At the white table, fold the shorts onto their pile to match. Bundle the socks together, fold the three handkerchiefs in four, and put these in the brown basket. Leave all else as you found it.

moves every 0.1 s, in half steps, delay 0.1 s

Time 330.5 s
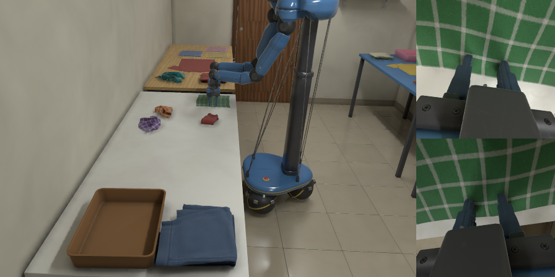C527 R517734900500600500400500504035e597669900 L515734849500600500600500494040e584663811

hold
hold
L500504500
hold
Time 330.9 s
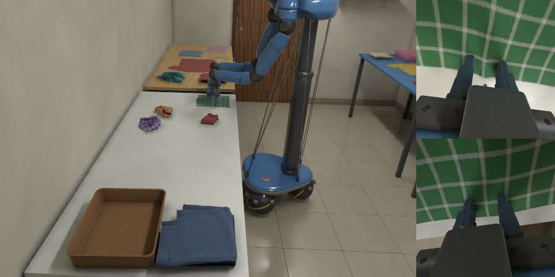C527 R517734900500600500400500504035e597669900 L515734849500600500600500494035e585663811

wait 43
R501504502500500500494 L500504500500500500495
hold
hold
hold
hold
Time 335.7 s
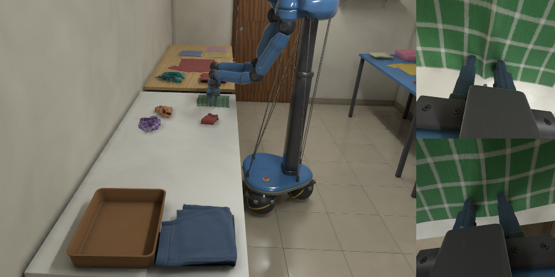C527 R517734900500600500400500504031e597669900 L515734849500600500600500494030e584663811

hold
R500504500499500498495 L499504498500500500495
hold
R500504500500500500500
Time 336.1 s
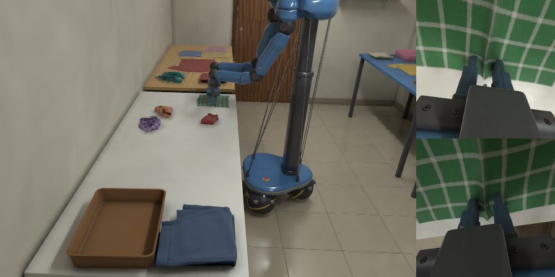C527 R517734900500600500400500504024e597669900 L515734849500600500600500494025e584663811

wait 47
R500504500500500500495 L500504500500500500495
hold
L499504498500500500495
hold
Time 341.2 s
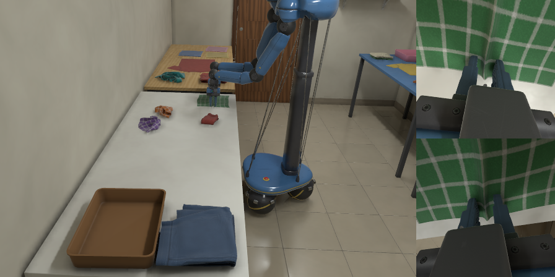C527 R517734900500600501400500504025e597669900 L515734849500600500600500494025e584663811

hold
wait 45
R500504500499500498495 L499504498500500500494
hold
hold
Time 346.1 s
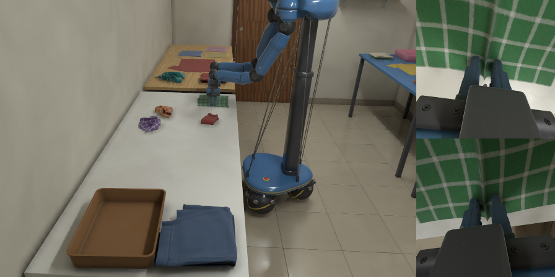C527 R517734900500600500400500504020e597669900 L515734849500600500600500494020e584663811

hold
hold
hold
R502504499500500500495 L502504499500500500496
